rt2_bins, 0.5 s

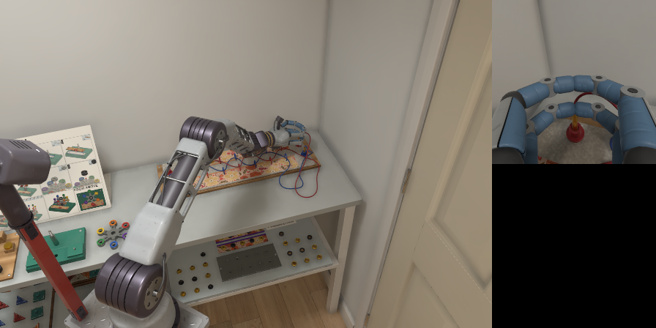R 1198 -19 89, 88 -45 -16, -46 -89 1, 0, tips 18 -4 131, 18 5 131, -18 6 132, -18 -6 132. Camera -12 -548 1082, 62 41 -66, 51 -86 -5

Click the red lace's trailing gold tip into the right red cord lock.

0 128 128 121 128 128 128 255 128 128 128 128 128 128 128 128 128 128 128 128
